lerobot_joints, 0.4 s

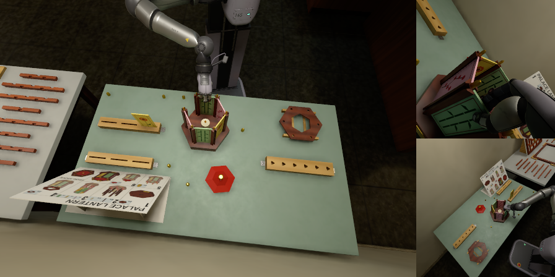R joints 106 76 67 130 -130 -67 70, 465 -215 183, 5 -5 -100, 99 -11 6, 1, tips 12 30 104, 20 45 105, 5 42 105, -9 36 47. Torso joints 766. Base. Camera 902 -283 865, -35 6 -93, 15 99 1
{"j1.pos": 106.4, "j2.pos": 75.8, "j3.pos": 67.1, "j4.pos": 130.0, "j5.pos": -130.1, "j6.pos": -66.6, "j7.pos": 70.0, "grip.pos": 1, "thumb_x.pos": 12.5, "thumb_y.pos": 30.1, "thumb_z.pos": 104.0, "index_x.pos": 20.1, "index_y.pos": 45.2, "index_z.pos": 105.4, "middle_x.pos": 5.0, "middle_y.pos": 42.2, "middle_z.pos": 105.3, "ring_x.pos": -9.0, "ring_y.pos": 36.3, "ring_z.pos": 46.6, "t1.pos": 765.8, "forward.pos": 0.0, "left.pos": 0.0, "turn_left.pos": 0.0}

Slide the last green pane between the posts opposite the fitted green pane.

{"j1.pos": 109.3, "j2.pos": 76.2, "j3.pos": 68.8, "j4.pos": 130.2, "j5.pos": -125.9, "j6.pos": -68.7, "j7.pos": 67.4, "grip.pos": 22, "thumb_x.pos": 12.4, "thumb_y.pos": 21.6, "thumb_z.pos": 104.1, "index_x.pos": 20.0, "index_y.pos": 54.9, "index_z.pos": 104.9, "middle_x.pos": 5.2, "middle_y.pos": 55.9, "middle_z.pos": 105.3, "ring_x.pos": -9.0, "ring_y.pos": 35.3, "ring_z.pos": 48.6, "t1.pos": 765.8, "forward.pos": 0.0, "left.pos": 0.0, "turn_left.pos": 0.0}
